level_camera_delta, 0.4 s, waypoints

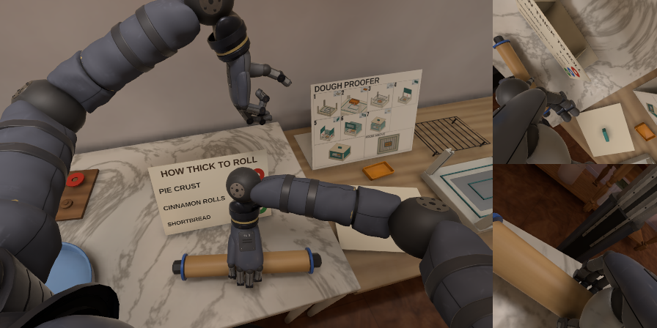R 13 605 188, -2 100 3, 8 4 -100, 41, tips 15 18 124, 21 74 125, 4 74 125, -12 75 122, -27 72 109. L 60 299 428, 85 50 16, 46 -86 24, 64, tips 15 -7 124, 23 -86 125, 6 -86 125, -10 -40 66, -21 -39 60. Base. Camera 660, 0 77 64, 100 0 0

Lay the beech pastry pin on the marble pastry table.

R493523496496500499485t500542485i499477493m501486495r500494499l501498500 L501500499500500500499t500500500i500500500m500499500r500500500l500500500 B500500500
